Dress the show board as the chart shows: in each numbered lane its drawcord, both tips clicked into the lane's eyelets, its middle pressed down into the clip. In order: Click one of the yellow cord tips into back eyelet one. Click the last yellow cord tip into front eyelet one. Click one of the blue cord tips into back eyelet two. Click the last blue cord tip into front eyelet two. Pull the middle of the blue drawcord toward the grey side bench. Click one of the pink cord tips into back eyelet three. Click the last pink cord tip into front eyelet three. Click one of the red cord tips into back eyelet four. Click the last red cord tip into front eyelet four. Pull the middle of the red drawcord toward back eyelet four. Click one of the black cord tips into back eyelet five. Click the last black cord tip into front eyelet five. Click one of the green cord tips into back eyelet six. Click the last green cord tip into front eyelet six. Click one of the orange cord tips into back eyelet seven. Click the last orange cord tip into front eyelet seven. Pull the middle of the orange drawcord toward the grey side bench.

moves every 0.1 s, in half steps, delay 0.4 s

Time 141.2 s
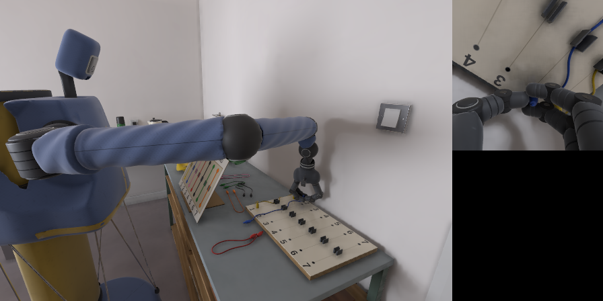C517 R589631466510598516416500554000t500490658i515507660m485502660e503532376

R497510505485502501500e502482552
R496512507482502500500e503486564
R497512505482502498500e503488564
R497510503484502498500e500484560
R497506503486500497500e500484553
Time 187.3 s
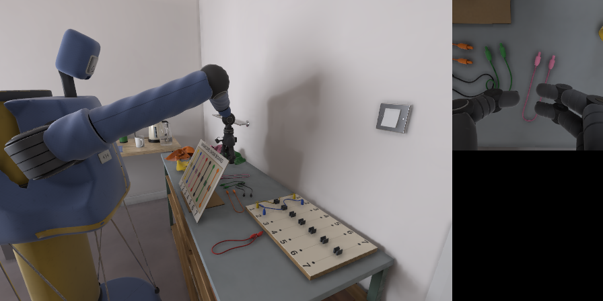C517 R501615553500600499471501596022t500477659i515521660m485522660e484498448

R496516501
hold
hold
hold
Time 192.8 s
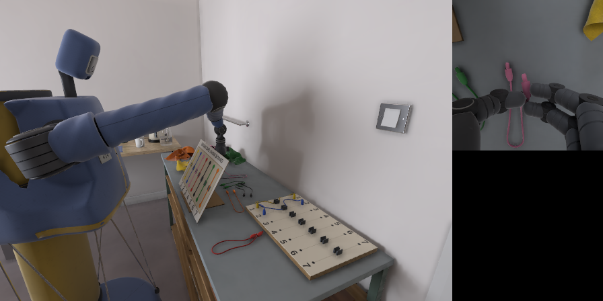C517 R489632562500600500483500599000t500485658i515512660m485504659e484511458

R499538498e503522505
R500542498
R498536500
R498528500
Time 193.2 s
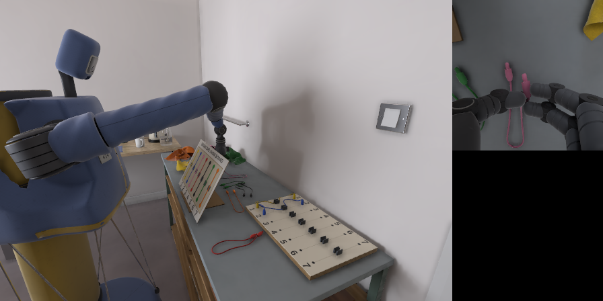C517 R489633562500600500483500599000t500486658i515512660m485504659e484512458

R498516500
hold
hold
Ri500498499
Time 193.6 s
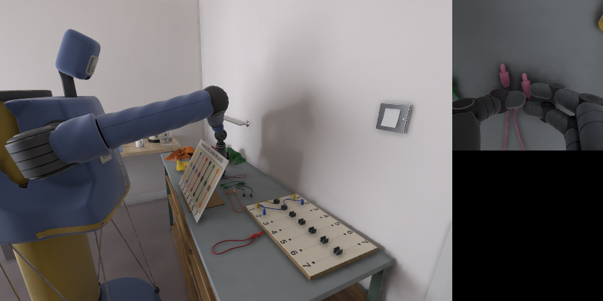C517 R489641562500600499483501599000t500486658i515512660m485504659e485517459

hold
Rt500499500i500501500m500503501
Rt500495500i500505500m500511501
Rt500492501i500509501m500517501
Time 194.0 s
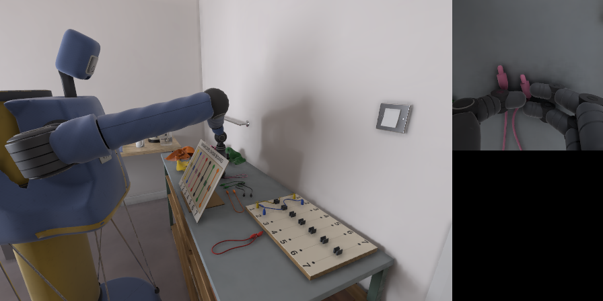C517 R489643562500600500483500599000t500486658i515512660m485504659e485518459

Rt500492501i500508501
Rm500509500
Rt500498500i500503500
Ri500503500
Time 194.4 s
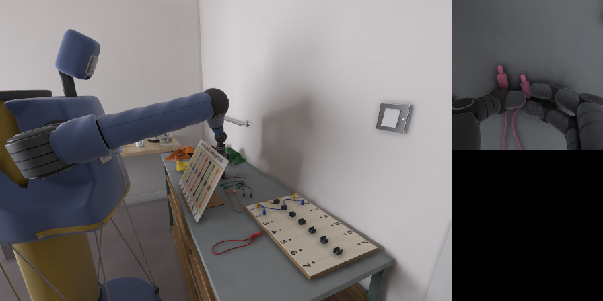C517 R489643562500600500483500599003t500485658i515513659m485507660e485518459

Ri500502500
Ri500501500
Ri500499500
R492500498
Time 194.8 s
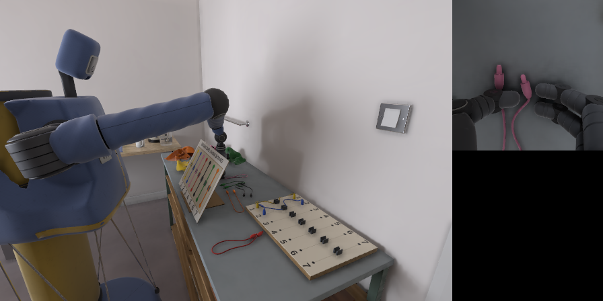C517 R489643562500600500483500599021t500477658i515521660m485521660e485518459

R488500497
R490500498
R494500499
Ri500501501m500500501
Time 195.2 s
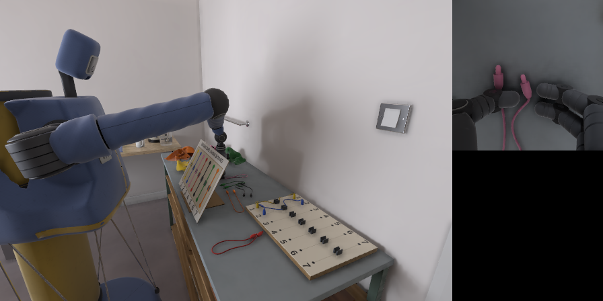C517 R489644562500600500483500599022t500477658i515522660m485522660e485518459

hold
Rt500503501i500497501m500497501
Rt500505500i500495500m500495500
hold
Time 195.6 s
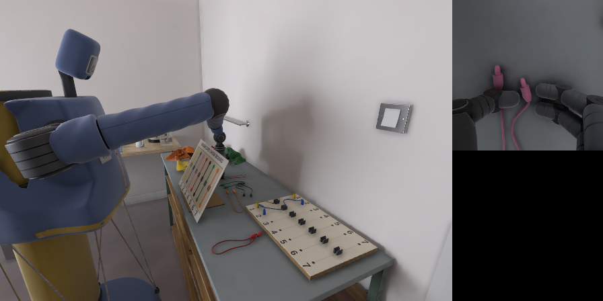C517 R488644562500600500483500599022t500477658i515521660m485522660e485518459

Rt500504500i500495500m500495500
Rt500503500i500495500m500495500
Rt500503500
Rt500503500i500495500m500495500
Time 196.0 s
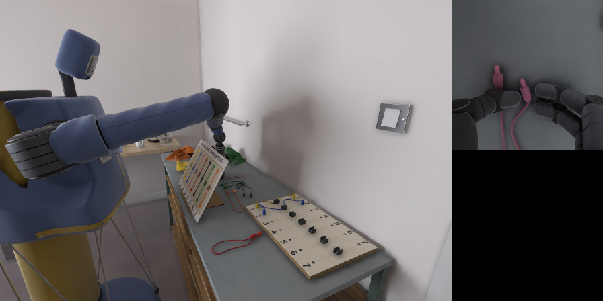C517 R488644562500600500483500599017t500479659i515519660m485519660e485518459

Rt500501500i500495500m500496500
Rt500499500i500501500m500495500
Rm500495500
Rt500499500m500495500
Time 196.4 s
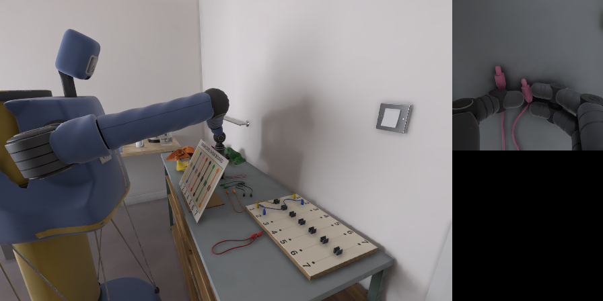C517 R488644562500600500483500599007t500484658i515513660m485514660e485518459

Rm500495500
Rm500495500
Rt500502500m500500499
Rt500504499i500498499m500499499
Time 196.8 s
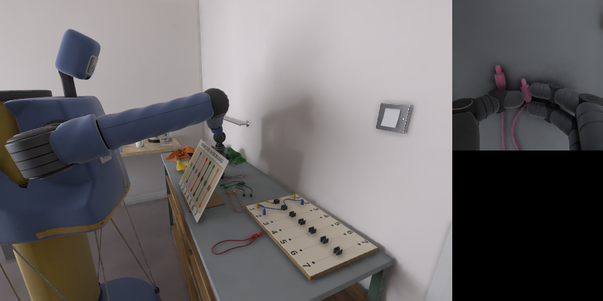C517 R488644562500600500483500599005t500483658i515513660m485509660e485518459

hold
hold
R498494500
R498486500
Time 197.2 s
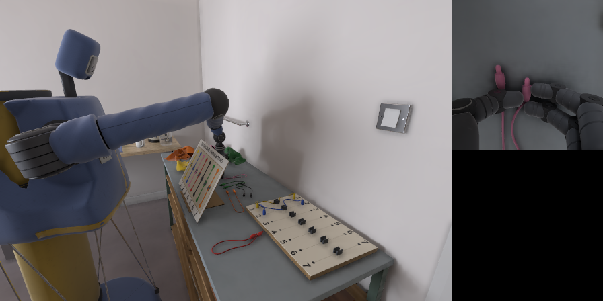C517 R488644562500600500483500599004t500483659i515514660m485506660e485518459

R500478500
R498472500
R498464500
R499458498
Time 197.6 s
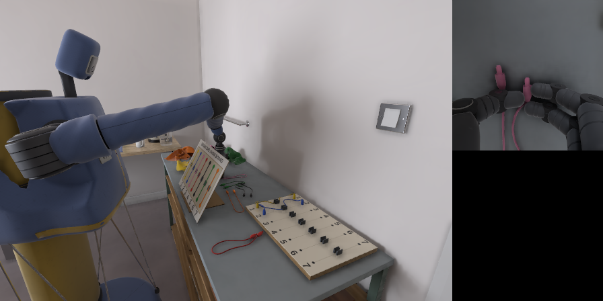C517 R488643562500600500483500599003t500484658i515514660m485506660e485518459

R499460498
R498468500
R498482500
Re498494501
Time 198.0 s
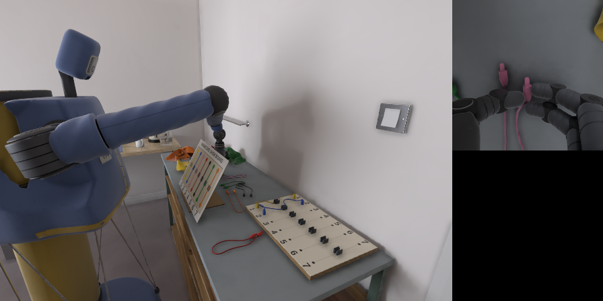C517 R488638562500600500483500599003t500484658i515514660m485506660e485515458

hold
hold
R498472500500492498500
R499442498502482499500
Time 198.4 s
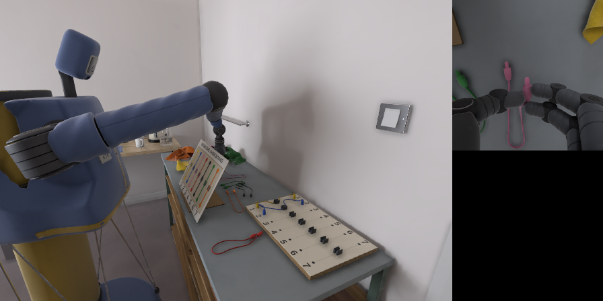C517 R488632562500600500483500599003t500484658i515514660m485506660e484512457

R499408496503476497500
R499390496503474497500e482426479
R497374497503470497500e475414477
R499366498503468497500e471412475
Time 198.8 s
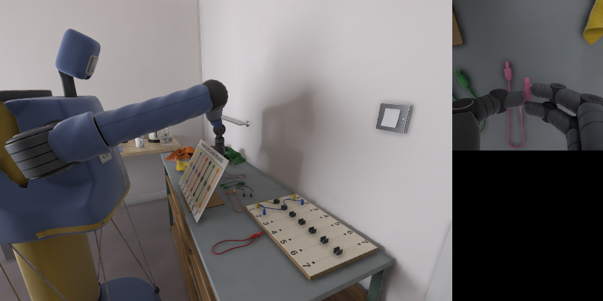C517 R488630562500600500481500598003t500484658i515514660m485506660e484509457

R499364496503468497500e469412474
R499364496503466497500e464414477
R499364496503464497500e460416478
R499362496501462496500i500497499e453418481
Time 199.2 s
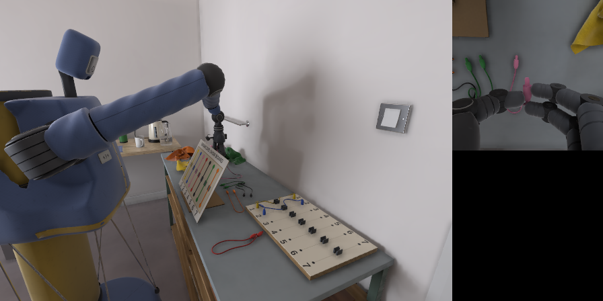C517 R488609561503600503463499593003t500484658i515514660m485506660e480494452

R499364496501460494500e450420484
R501364496501460494500e446422483
R505364489501460494500e443424480
R507366479499458494500e442426476
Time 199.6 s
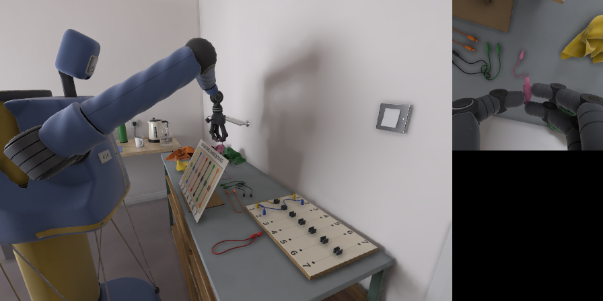C517 R488580560505600506441498580003t500484658i515514660m485506660e473474446

R511374470500456492500e445430471
R516386461500454492500t500503499
R522412450497454493500
R528436441496454493500
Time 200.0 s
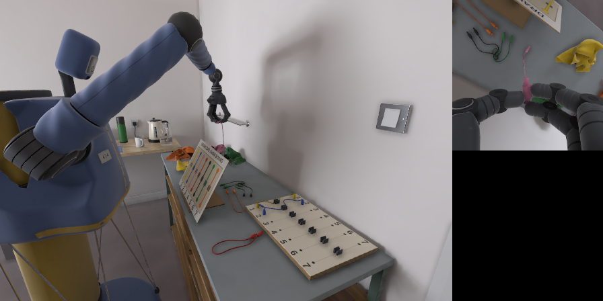C517 R489552559507599509420500560003t500484658i515513660m485506660e461457441

R533466432494454492500
R535488422494454492500
R539498413494452492500e496478431
R544498403494452492500e492476428
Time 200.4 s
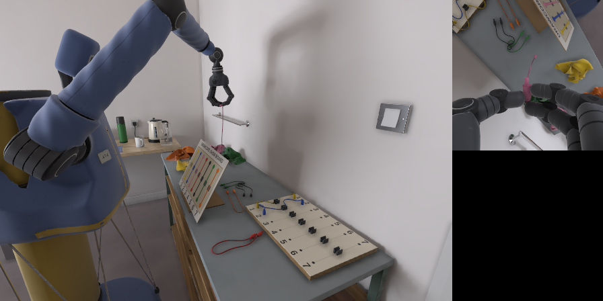C517 R493528551509599512405505530002t500485659i515513660m485507660e451443433

R548498394491452494500e491478426
R549498388491452494500e489480423
R552498385491452494500e487482425
R552496385492452492500e484484430
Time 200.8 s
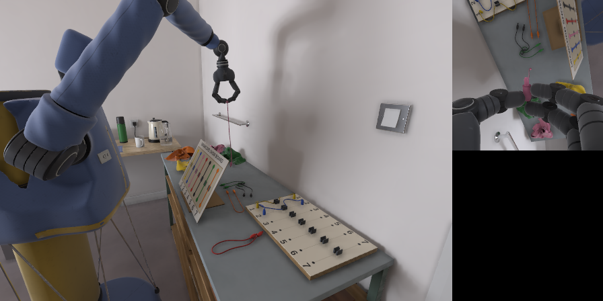C517 R501525535510599511401511496002t500485659i515513660m485507660e448437420

R552498387491450494500e482484436
R549498388489450493500e483488441
R541498388489452493500e497500434
R530498392491454494500e510510424
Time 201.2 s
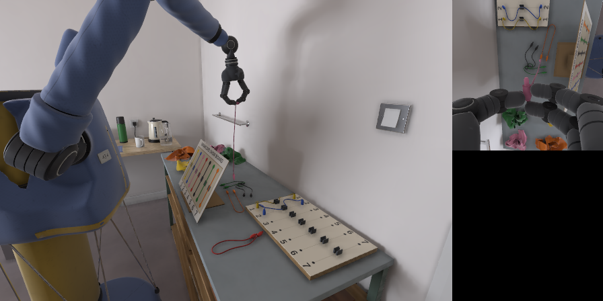C517 R512524511511599510409514460002t500485659i515513660m485507660e446432403

R517498393491454496500e509512418
R504496396489454495500e507516417
R491496401489456495500e497512419
R480496405491458496500e494514414
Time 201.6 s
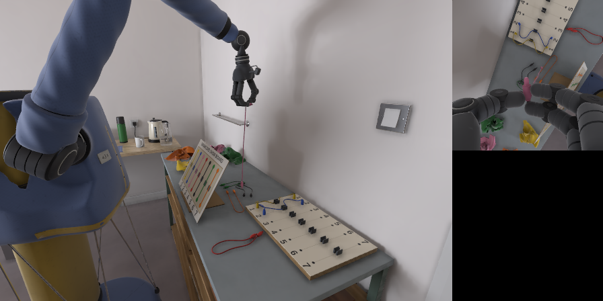C517 R523524487513599508430515430002t500485659i515513660m485507660e443430388

R465498407491458496500e479508415
R454498409490458498500
R446498417490460498500
R443496429490462498500e473514422
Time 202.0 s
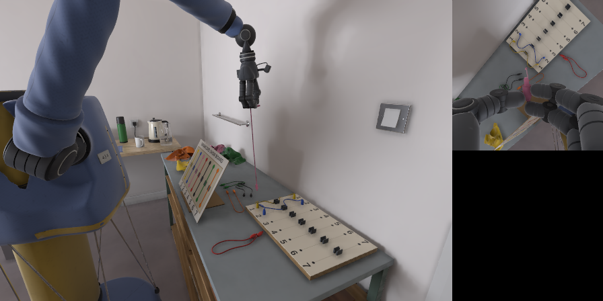C517 R526524464513599507458512410002t500485659i515513660m485507660e443432369

R439496438492464498500e479520423
R439502444492466500500
R439512455492468500500
R445524464492470500500m500499500
